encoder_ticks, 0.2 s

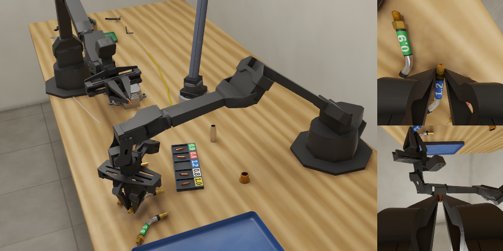R joints 58 15 111 -2 -31 2, 363 24 213, 51 86 -8, -86 51 1, 5. L joints 36 52 45 0 83 -140, 522 132 25, 1 0 -100, 6 -100 0, 13. Camera 1176 711 789, -72 -45 -53, -51 86 -5
2710,2213,3312,2025,1692,2073,5,2461,2640,2560,2044,2988,450,13

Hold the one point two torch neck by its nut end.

2710,2213,3312,2025,1692,2073,0,2461,2607,2571,2044,3008,476,3
